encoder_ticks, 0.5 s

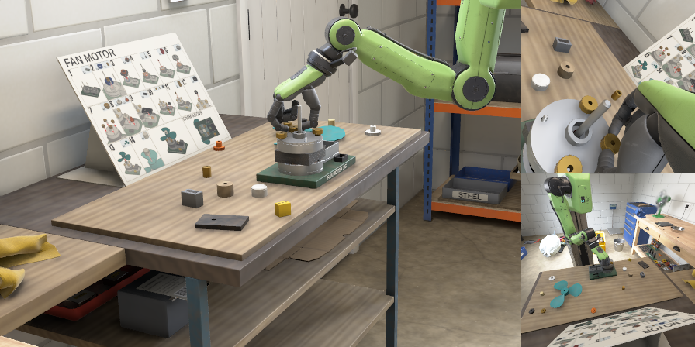R joints 2 -3 119 -83 -4, 474 -138 98, 0 0 -100, 100 6 0, 10, tips 18 30 106, 18 66 108, 7 43 70, -10 41 62. Torso joints 790. Base. Camera 606 1444 491, -4 -96 -29, -100 5 -4
2068,2019,3397,1102,2004,10,18,30,106,18,66,108,7,43,70,-10,41,62,790,0,0,2048

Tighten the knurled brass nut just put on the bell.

2069,2019,3397,1101,2004,6,4,33,106,30,62,108,7,43,70,-10,41,62,790,0,0,2048
